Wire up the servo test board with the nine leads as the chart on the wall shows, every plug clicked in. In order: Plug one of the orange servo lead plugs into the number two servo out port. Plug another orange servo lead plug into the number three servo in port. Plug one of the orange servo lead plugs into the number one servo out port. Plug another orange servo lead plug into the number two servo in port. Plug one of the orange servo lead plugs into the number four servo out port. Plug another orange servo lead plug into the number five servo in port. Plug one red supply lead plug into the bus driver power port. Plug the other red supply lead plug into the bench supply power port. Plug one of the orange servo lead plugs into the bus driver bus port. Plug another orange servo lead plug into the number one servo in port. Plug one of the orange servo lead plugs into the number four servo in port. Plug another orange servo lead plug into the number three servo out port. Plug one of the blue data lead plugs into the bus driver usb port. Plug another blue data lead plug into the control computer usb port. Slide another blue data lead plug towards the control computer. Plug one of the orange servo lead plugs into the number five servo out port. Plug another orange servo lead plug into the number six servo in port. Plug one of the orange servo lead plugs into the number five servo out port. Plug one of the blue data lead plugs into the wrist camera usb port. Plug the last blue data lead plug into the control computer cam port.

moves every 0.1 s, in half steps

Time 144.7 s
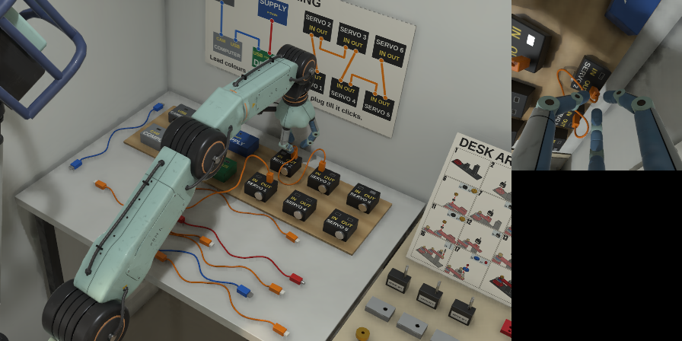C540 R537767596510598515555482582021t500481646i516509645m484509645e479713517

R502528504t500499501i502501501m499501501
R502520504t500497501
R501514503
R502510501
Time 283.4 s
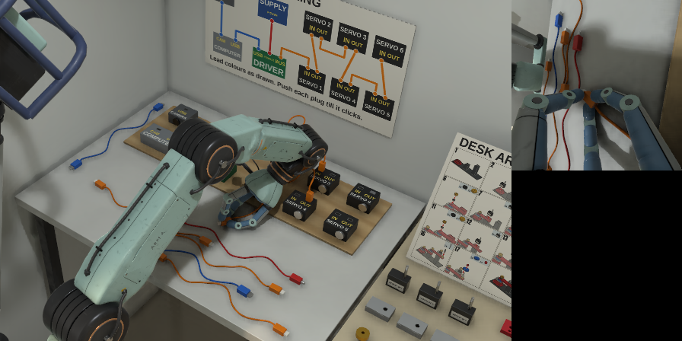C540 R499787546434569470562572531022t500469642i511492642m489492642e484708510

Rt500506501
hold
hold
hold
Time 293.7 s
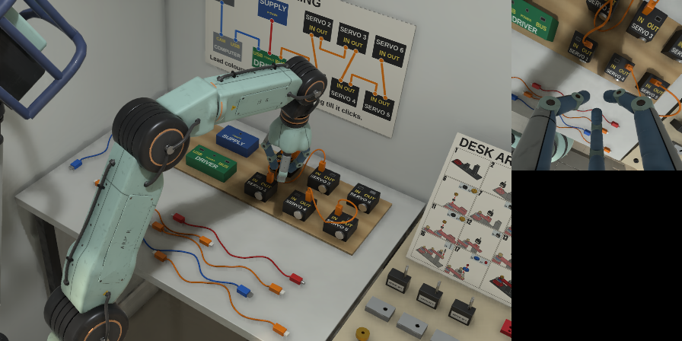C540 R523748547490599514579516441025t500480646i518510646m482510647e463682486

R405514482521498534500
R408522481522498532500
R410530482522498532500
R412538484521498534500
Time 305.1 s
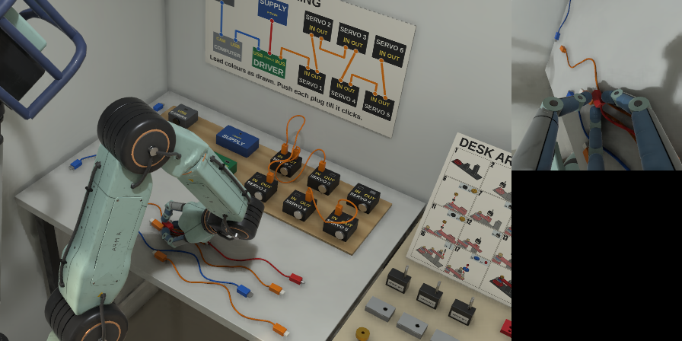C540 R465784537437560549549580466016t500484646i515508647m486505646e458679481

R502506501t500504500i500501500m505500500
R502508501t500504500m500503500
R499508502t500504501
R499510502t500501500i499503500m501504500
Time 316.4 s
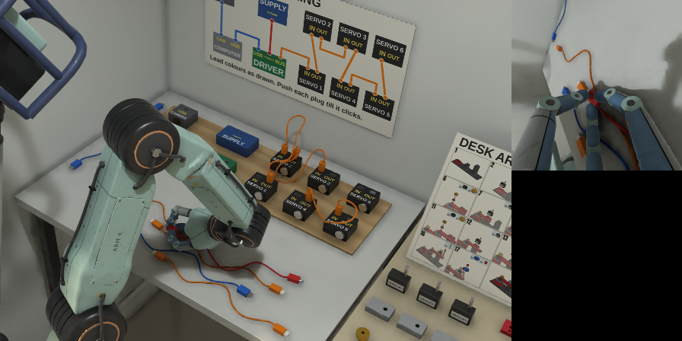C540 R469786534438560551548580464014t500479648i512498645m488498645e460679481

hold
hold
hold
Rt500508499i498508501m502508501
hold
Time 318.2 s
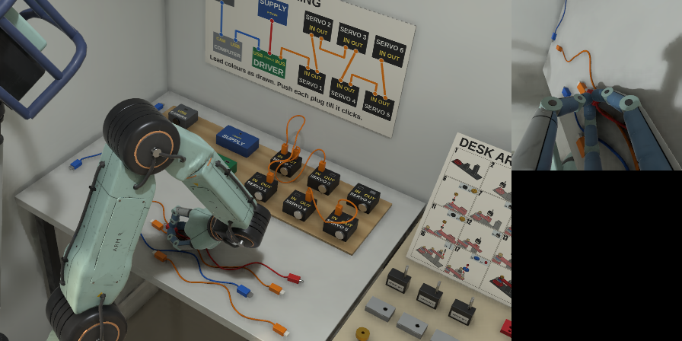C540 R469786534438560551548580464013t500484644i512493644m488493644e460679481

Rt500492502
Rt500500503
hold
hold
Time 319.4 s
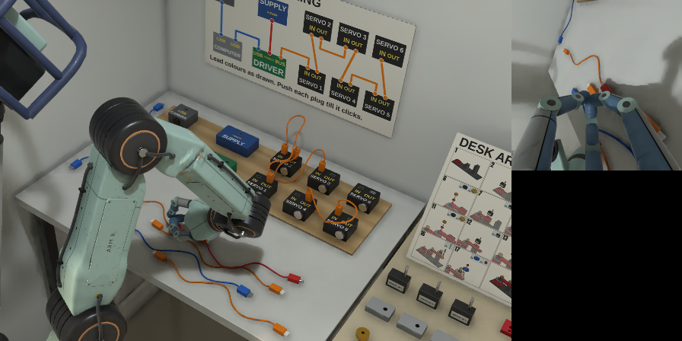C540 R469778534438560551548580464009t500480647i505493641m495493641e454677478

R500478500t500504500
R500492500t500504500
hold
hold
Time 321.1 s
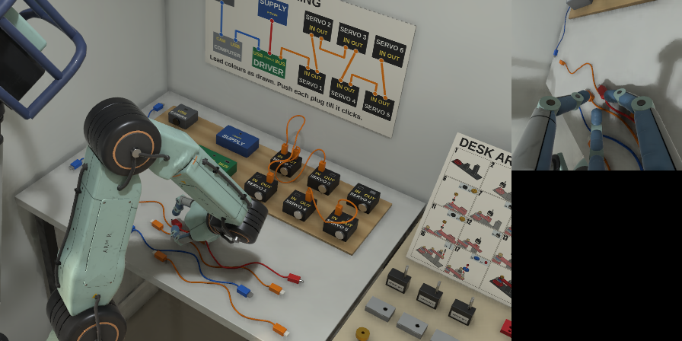C540 R471779537448560561541580457026t500479647i518510647m482510647e452676476

R487516520500522500500
R495526509
R499522502
R500512500
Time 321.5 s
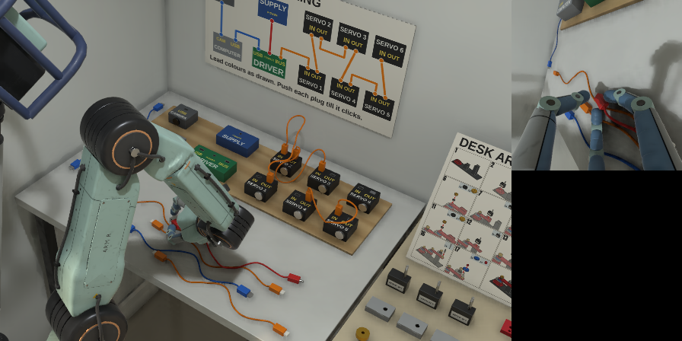C540 R469783540454560566537580453025t500479647i518510647m482510647e452676476

hold
hold
hold
Rt500505500i495497500m505498500
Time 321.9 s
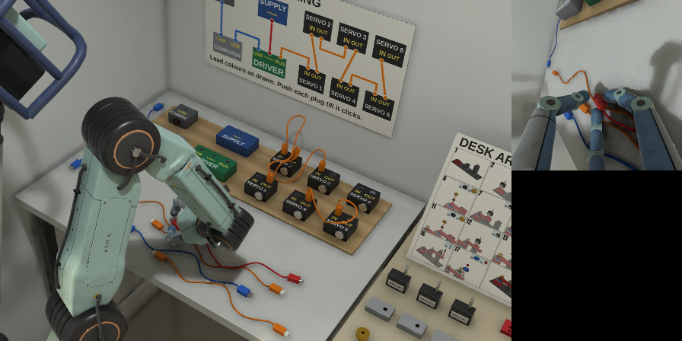C540 R469784540454560566537580453025t500479647i518510647m482510647e452676477

R500502500
R500504500t500505500i495497500m505498500
R499506502t500505500i495497500m505497500
R499506502t500505500i499500500m501500500
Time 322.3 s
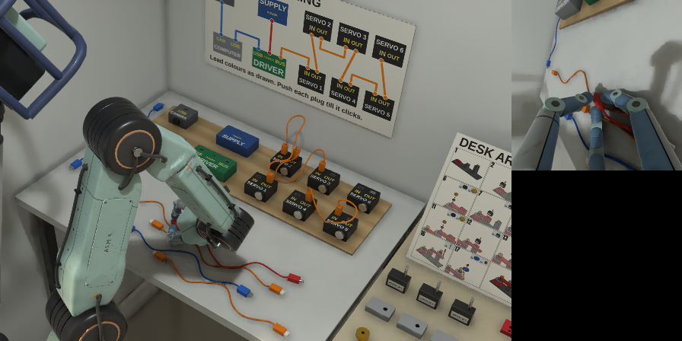C540 R469784540454560566537580453015t500485647i514507647m486507647e453676477

R500506500t500505500
R500508500t500505500m500502499
R500510500t500505500
R500510500t500501499i497501499m502502500
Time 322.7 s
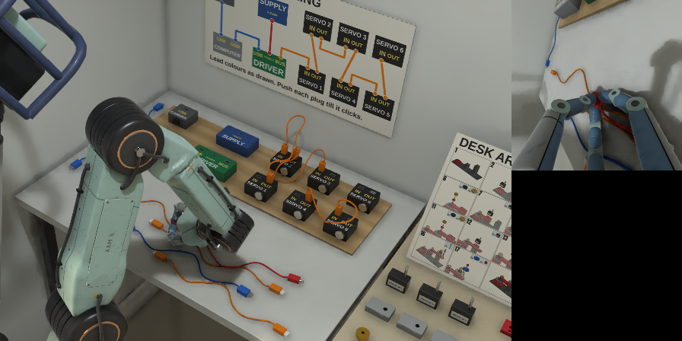C540 R469785540454560566537580453010t500490647i514504646m486504646e454677478

R499510502t500511493i484495492m515495493
R499510502t500521486i472488482m527489483
Rt500528481i465485473m534485474
hold
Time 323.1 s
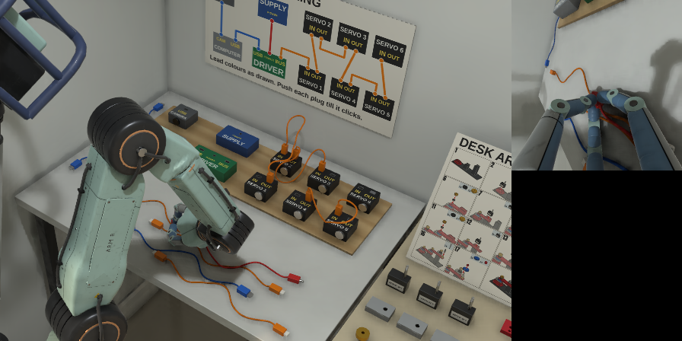C540 R469786540454559566537580453005t500492646i512502645m489501644e454677478

Rt500526482m532487475
hold
hold
Rt500496499
Rt500489499
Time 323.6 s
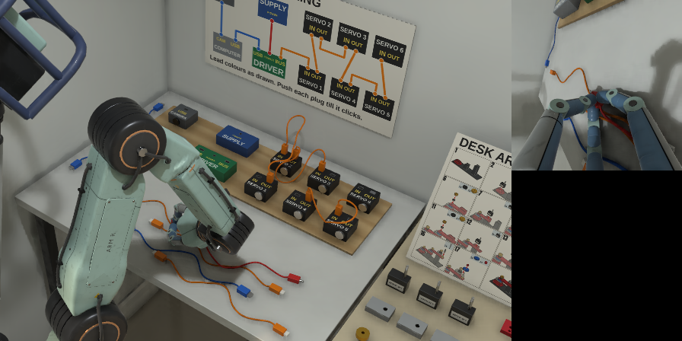C540 R469786540454559566537580453008t500488646i512499645m489498644e455677478

Rt500491498i467487474
Rt500493497i467492476m532493477
Rt500499498i467495477m532497478
Rt500507499
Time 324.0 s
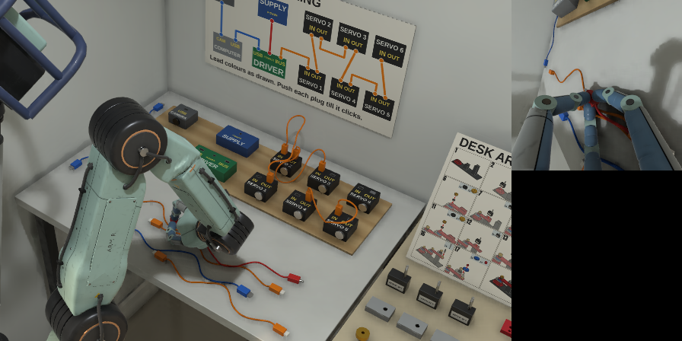C540 R469787540454560566537580453014t500481643i512495643m489494643e455677478

Rt500508503
Rt500508503
Rt500509503
Rt500510501m532495477
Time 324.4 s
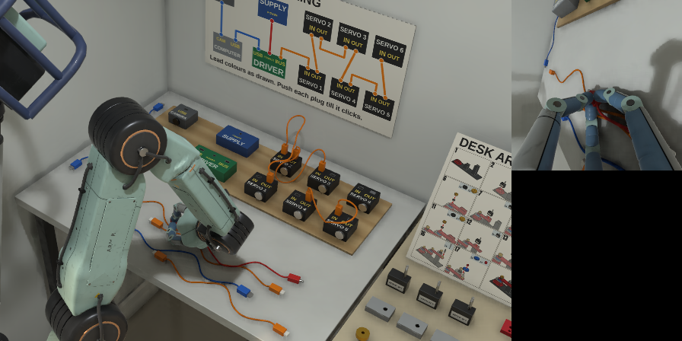C540 R469786540454559566537580453010t500486648i512497645m489496644e455677478

Rt500512497i467493475
Rt500512494
Rt500510496i481499491m518500492
Rt500520489i479497489m519498490
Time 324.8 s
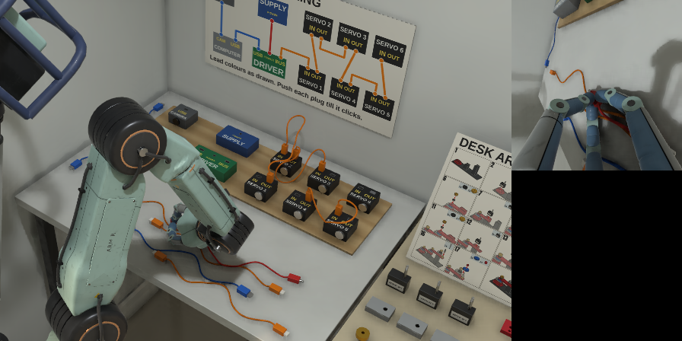C540 R469786540454559566537581453008t500488648i512499646m488498645e455677478

Rt500529482i468490477m530491478
Rt500531479i464486471m534488473
hold
Ri465486471
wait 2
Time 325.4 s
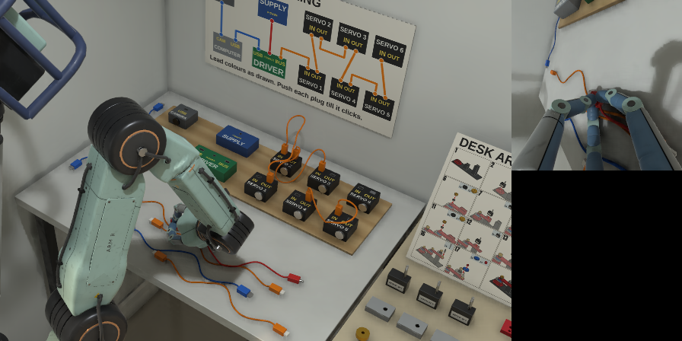C540 R469786540453559566537581454006t500491647i512500646m489499645e455677478

Rt500497498
Rt500491498
Rt500491498
Rt500490497i465492474m534493475
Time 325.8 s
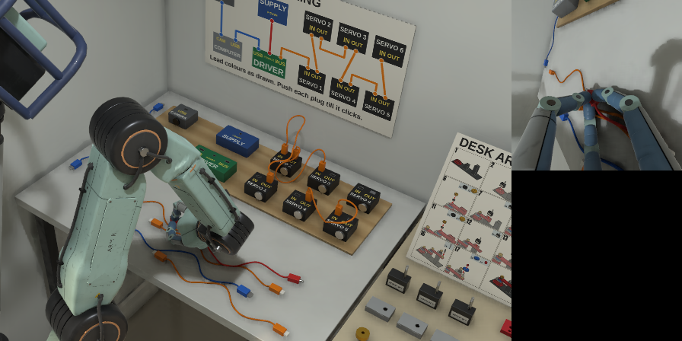C540 R469787540454560566537580453015t500481645i512493644m489492643e455677478

Rt500495498i465495475m534496476
Rt500501500
hold
hold
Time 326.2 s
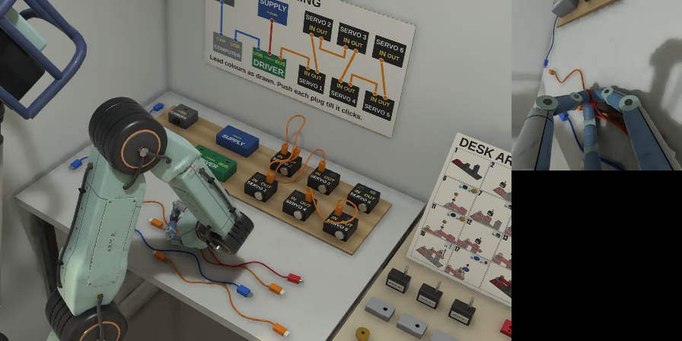C540 R469787540454560566537580453016t500480645i512493644m489492643e455677478

hold
hold
R500490500t500508502
R500478500t500508503
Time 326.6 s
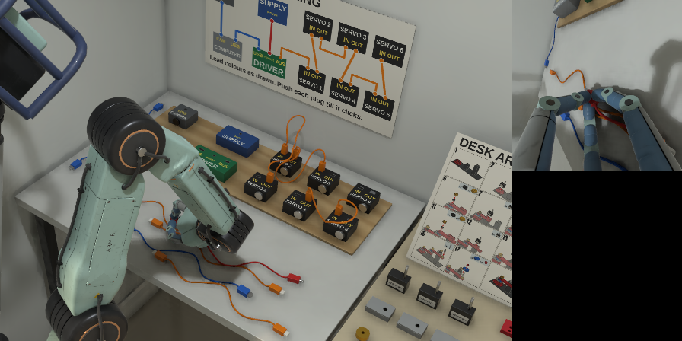C540 R469785540454560565537580453014t500482647i512494644m489493644e454677478

R500472500t500508503
R500468500t500511500
R500464500t500511497i465493474m534494475
R500464500t500509493i465492473
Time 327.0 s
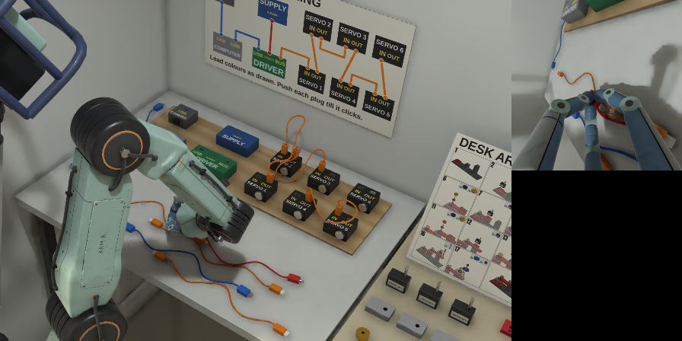C540 R469778540454560566537580453010t500486650i512497646m489495645e448675474

R500478500
hold
hold
hold
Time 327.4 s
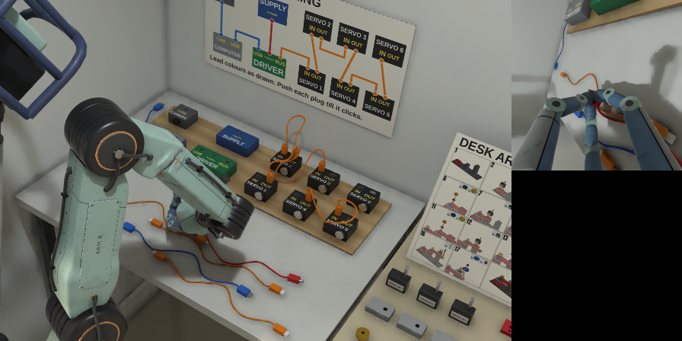C540 R469776540454560566537580453010t500485647i512497645m489495645e446674473

R501486505494488494500
R503472514487476487500
R506470520483472485500
R509474524484472483500
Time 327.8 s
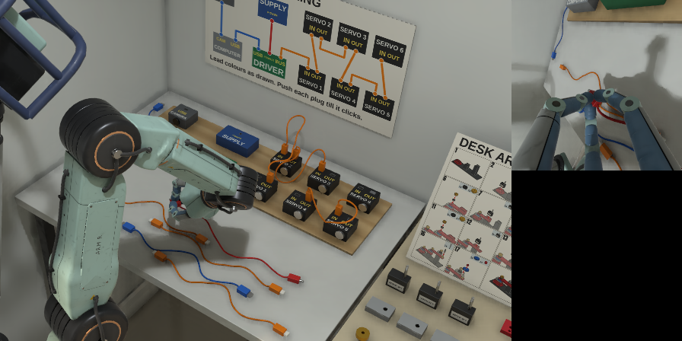C540 R470771542450570551551572453010t500485647i512497645m489495645e445674472

R509478527485472482500
R510480530485472482500
R509482531488472481500
R509482531490472482500
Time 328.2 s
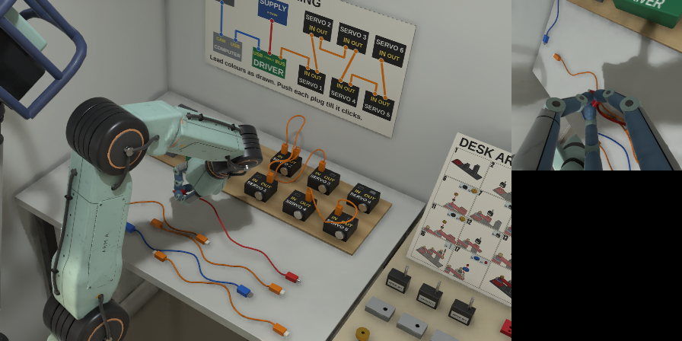C540 R472767548452581533570558459010t500485647i512497645m489495645e448675474

R509484531491472480500
R508486533491472480500
R508486533492472479500
R508486533495472478500
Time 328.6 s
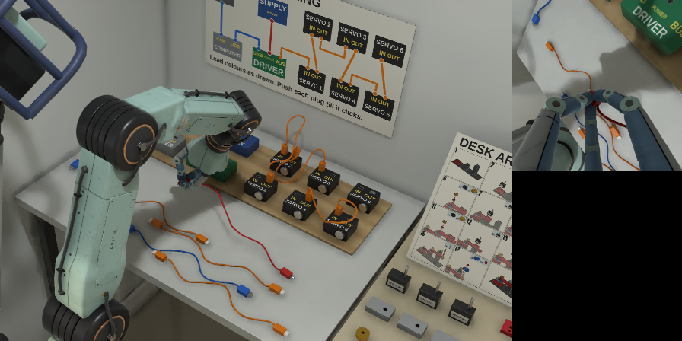C540 R474764555460590518585544472010t500485647i512497645m489495645e451677479

R506488532495472478500
R508488533495472478500
R508490533496474479500
R509490531499472478500
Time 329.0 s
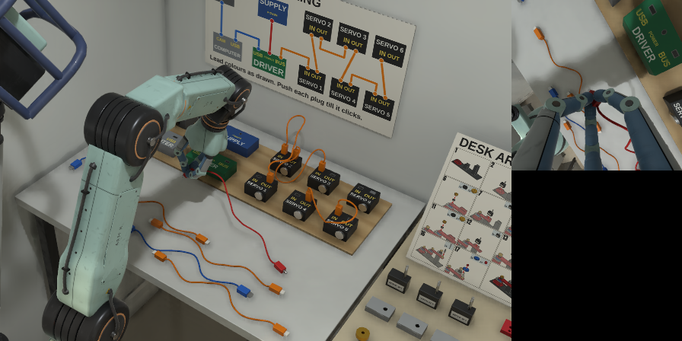C540 R476762561472596507595528490010t500485647i512497645m489495645e452678484

R507492530500472477500
R506492532502472478500
R508492533502472478500
R508494533502472478500
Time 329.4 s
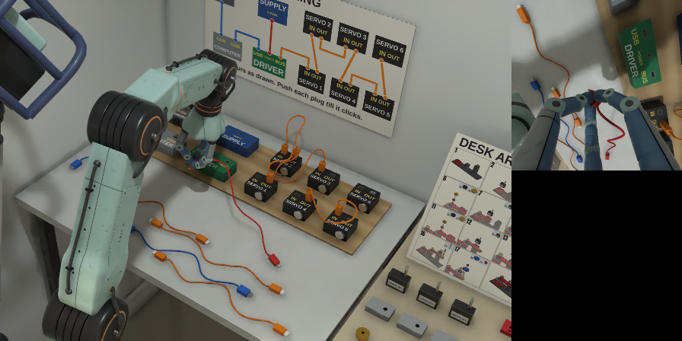C540 R479760568488599503599512511010t500485647i512497645m489495645e453680488

R507494530505472477500
R507494530506472478500
R509496531508472479500
R508498533508472479500
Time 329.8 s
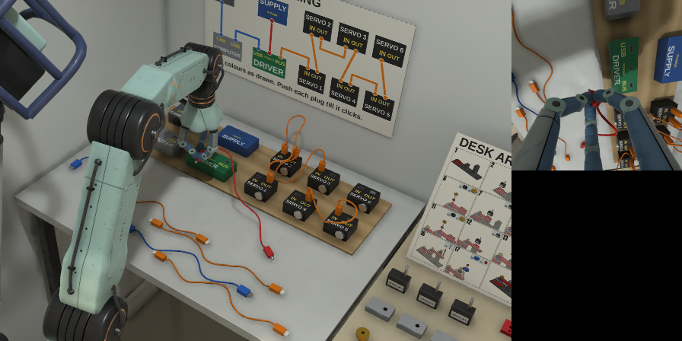C540 R481759575503600507595495532010t500485647i512497645m488495645e452681490

R507498530508472479500
R509498531511470478500
R509500531513472480500
R507502530513472480500
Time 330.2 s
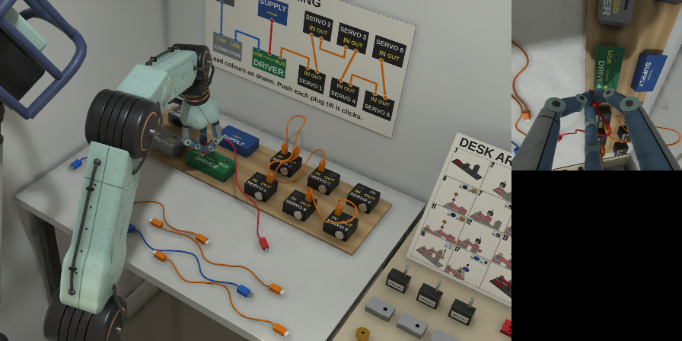C540 R483759582516597516584478550010t500485647i512497645m488495645e451681491

R507504530514472481500
R510504530515472483500
R511508528515472483500
R509510527517472484500
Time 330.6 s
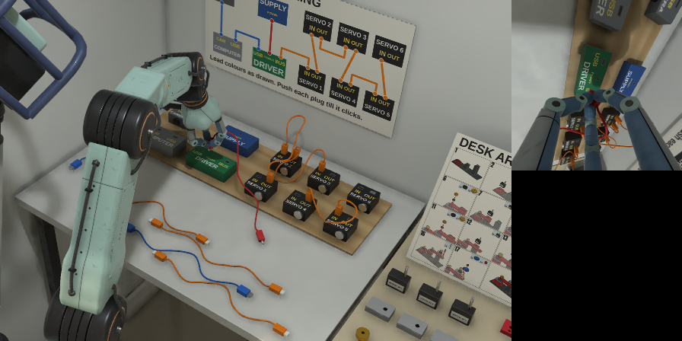C540 R486760589524592530568462563010t500485647i512497645m488495645e450680490

R508516526518470485500
R508520521517472487500
R507526516512484491500
R503528511
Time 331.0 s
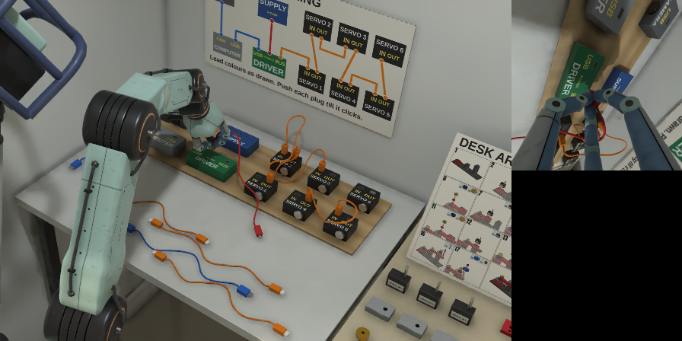C540 R487765593525587543554450568010t500485647i511497645m488495645e450680489

R501518505
hold
hold
hold
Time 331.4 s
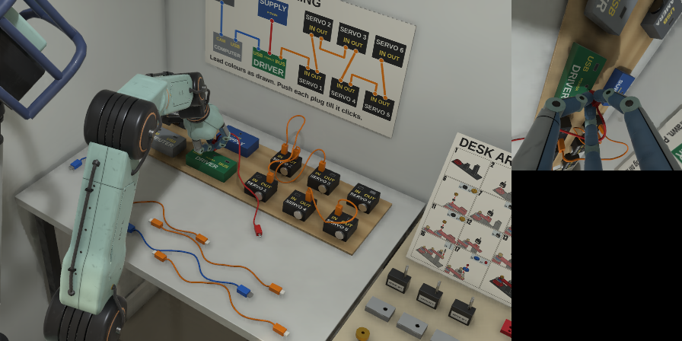C540 R488766594525586543554450568010t500485647i511497645m488495645e450680490

R496506502494504494500
R495512504491508488500
R497514505493506489500
R499510502
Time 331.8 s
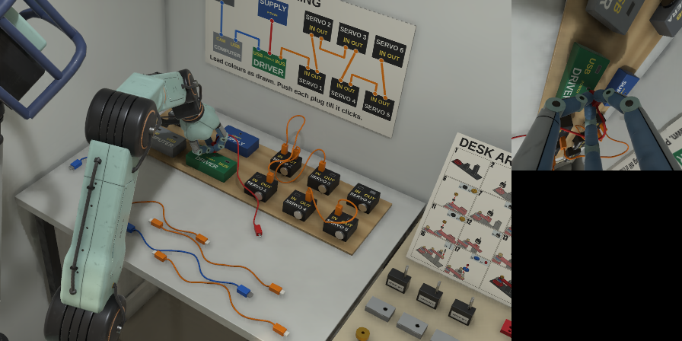C540 R487768595533587538553450568010t500485647i511497645m488495645e450681493

R500508500500502500500
R500510500
R500510500
R500508500
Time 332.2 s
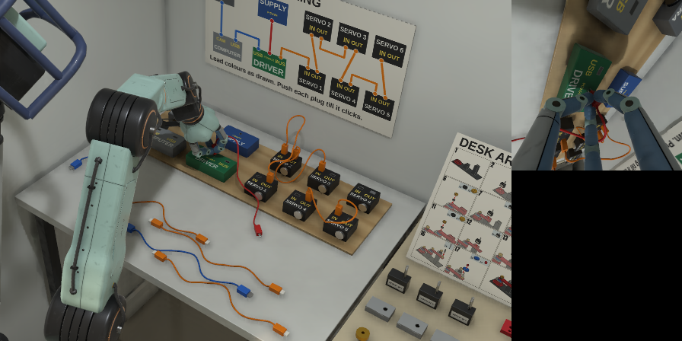C540 R487770594533587538554450568010t500486646i511497645m488494644e450682493

R500508500
hold
hold
hold
R500510500
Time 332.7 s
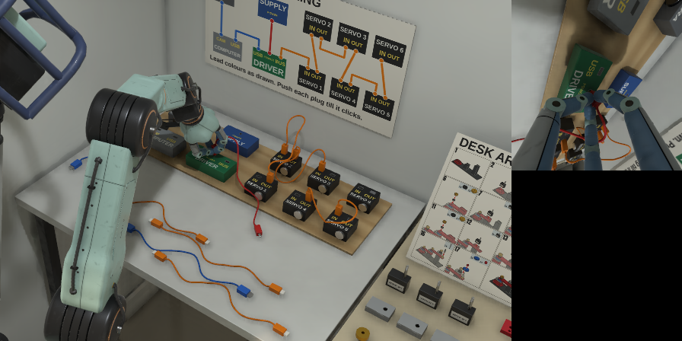C540 R487770594533586538554450568010t500486646i511497645m488494644e450682493

R500516500
R502520501
R502522501
hold
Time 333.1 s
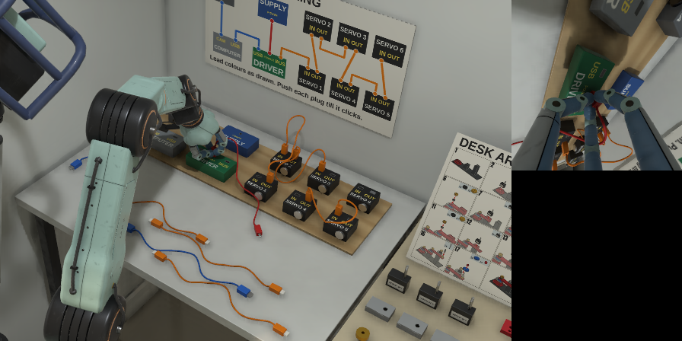C540 R487772594533586538554450568009t500487646i511498645m488494644e450682494

R501516503
hold
hold
R502508501t500498500i481493488m518494489
R502504501t500499500i499500500m501500500
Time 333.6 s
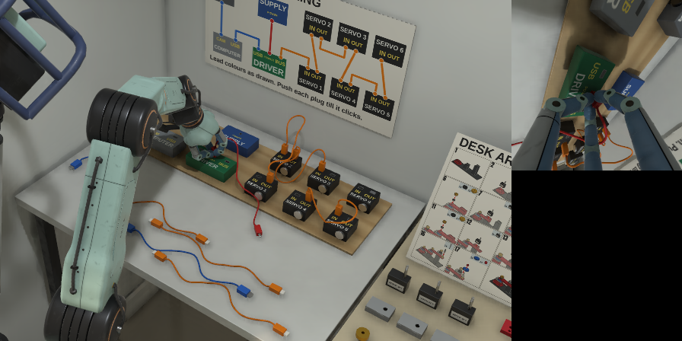C540 R487772594533586538554450568010t500486646i511498645m488494644e450682494

Rt500498500i502501500m498501500
R500504500t500497500i503503500m497503500
R500502500t500494500i506506500m494507500
R498498499i506508500m493509501
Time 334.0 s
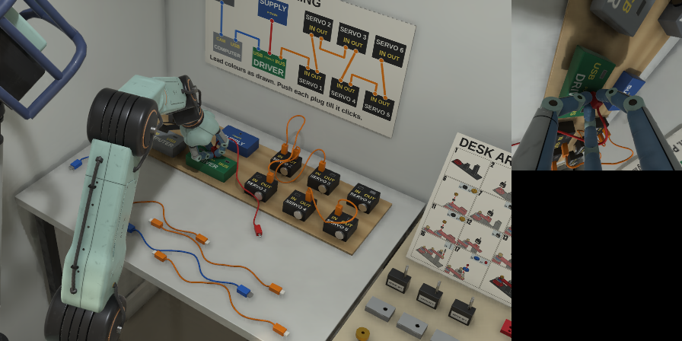C540 R487772594533587538554450568017t500482646i515500646m485496644e450682494

R496496495t500499501i503508501m498512502
R492494490i500506501m501509502
R485490486
R481484481m501503500
